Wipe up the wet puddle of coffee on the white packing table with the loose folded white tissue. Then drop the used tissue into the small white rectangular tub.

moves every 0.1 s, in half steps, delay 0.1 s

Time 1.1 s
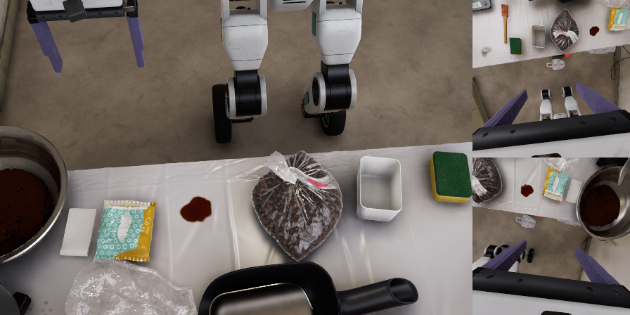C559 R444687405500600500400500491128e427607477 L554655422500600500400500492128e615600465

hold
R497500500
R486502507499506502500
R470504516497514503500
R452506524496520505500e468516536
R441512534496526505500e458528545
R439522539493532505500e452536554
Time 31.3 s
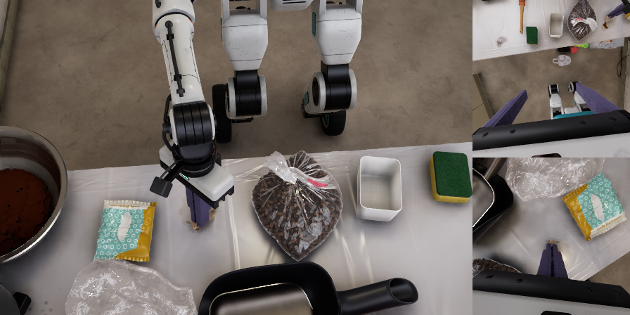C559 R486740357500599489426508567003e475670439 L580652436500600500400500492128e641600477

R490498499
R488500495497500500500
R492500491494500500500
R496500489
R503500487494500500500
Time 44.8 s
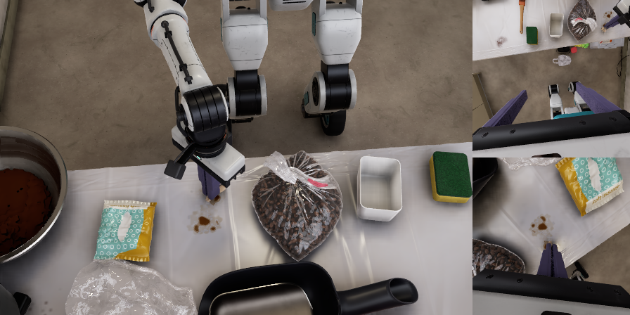C559 R491740372500600500426500568003e468680443 L580652436500600500400500492128e641600477

R487500512
R482500505
R480500496
R482500490
R489500482
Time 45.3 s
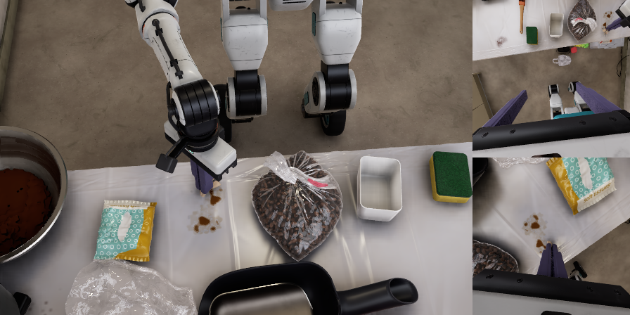C559 R487741374500600500427500568003e464682445 L580652436500600500400500492128e641600477

R496500480
R502500480
R509500481
R516500488
R519500493
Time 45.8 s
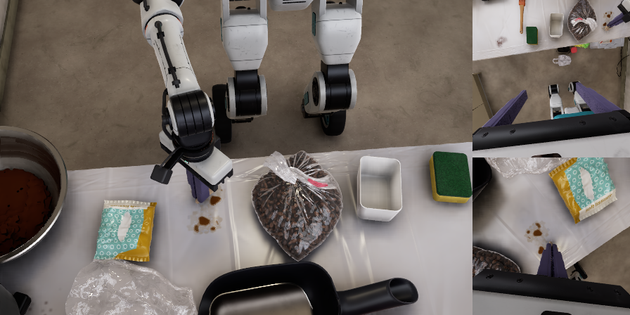C559 R486740369501600500426500568003e468677442 L580652436500600500400500492128e641600477

R518500500
R517500507
R515500513
R510500516
R501500520
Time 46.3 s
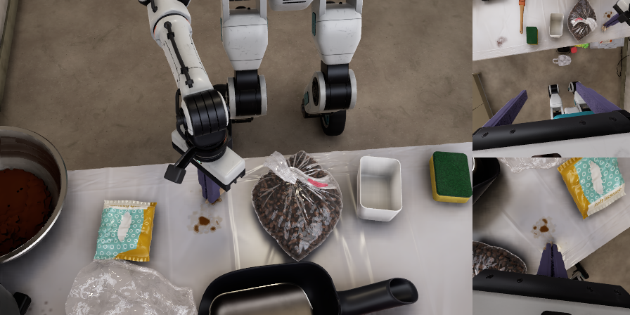C559 R491740370500600499426500568003e470678442 L580652436500600500400500492128e641600477

R493500520
R487500518
R484500512
R490500505
R496500502
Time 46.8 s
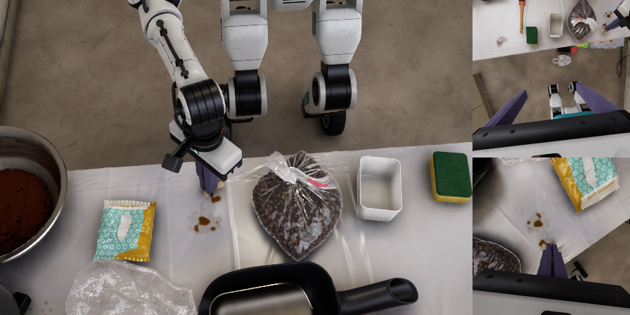C559 R489740374500600500426501568003e465682445 L580652436500600500400500492128e641600477

hold
hold
R491500498
R484500494
R484500488
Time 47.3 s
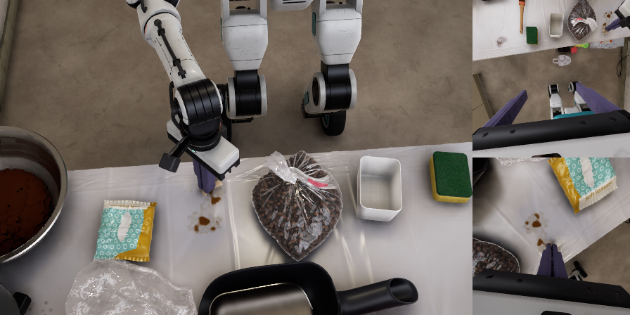C559 R488740375500600500426500568003e464682445 L580652436500600500400500492128e641600477

R488500484
R496500480
R500498482
R502480486499500502500
R501462496
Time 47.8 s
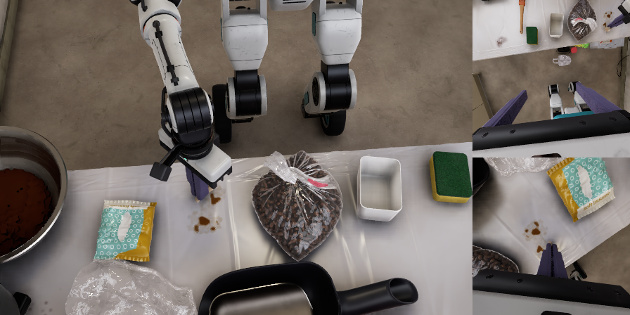C559 R485740371501600500427500568003e467678443 L580652436500600500400500492128e641600477

R501440498
R501428498
R510424495500498500500
R519426490496498499500
R531432482490496499500e508466485
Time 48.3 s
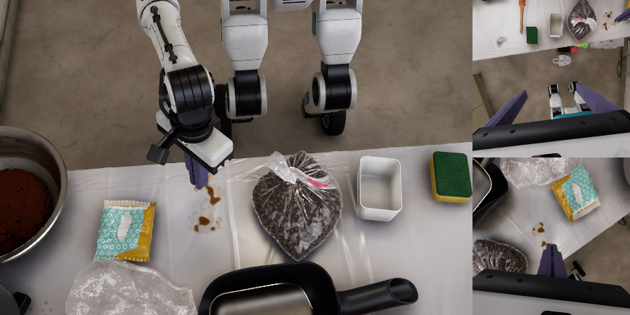C559 R486724369500600499426501567003e467672441 L580652436500600500400500492128e641600477

R538440475487496499500
R534456479490496499500
R525472484493498499500
R514488491496498499500
hold
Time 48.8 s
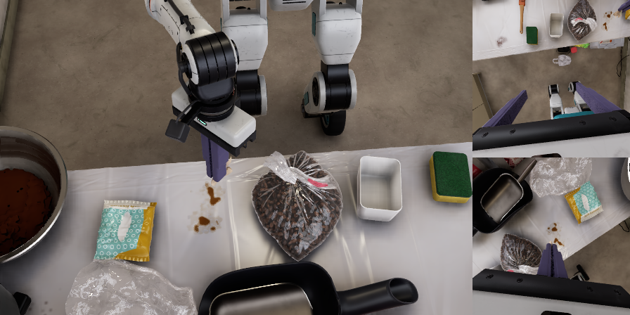C559 R495710364501600490424507565003e470665438 L580652436500600500400500492128e641600477

hold
hold
hold
hold
hold
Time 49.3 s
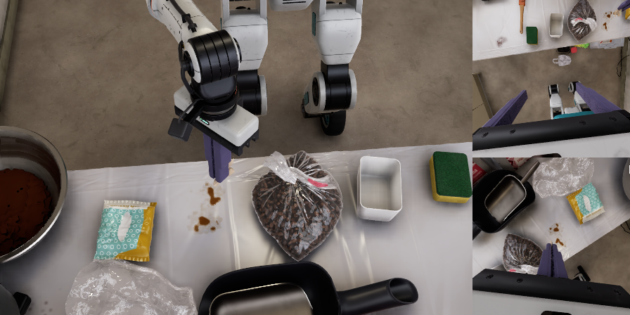C559 R495710364501599490424508564003e470665438 L580652436500600500400500492128e641600477

R495520503503502500500
R489544509506502500500
R485564514507502501500
R485574514509504502500
R485578514510504501500
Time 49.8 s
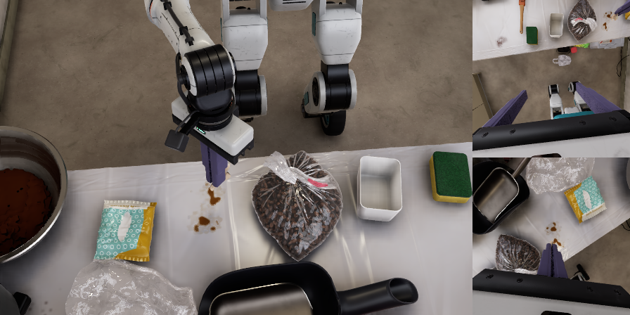C559 R493718365501600493425505565003e470669439 L580652436500600500400500492128e641600477

R488572514510504501500
R491562508
R496552505
R499544502500500500500
R501534498
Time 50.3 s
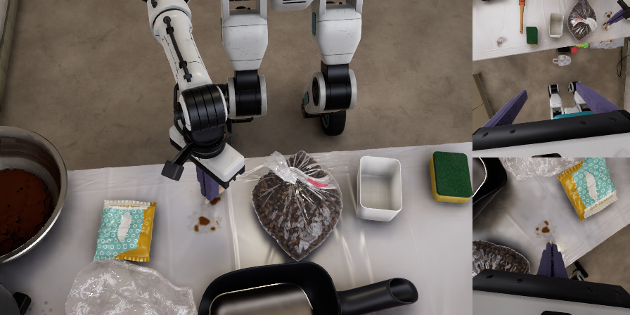C559 R490736368500600500427500568003e471675441 L580652436500600500400500492128e641600477

R500518500
R500506500
hold
hold
hold
